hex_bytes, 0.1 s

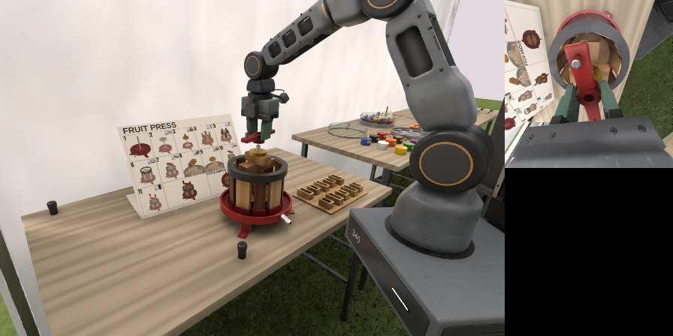R 26 224 798, 0 100 0, 81 0 -59, 36. Base. Camera 500, 1 38 92, 100 -3 0

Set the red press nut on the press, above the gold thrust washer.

7F57FF82A800800800B80800800800
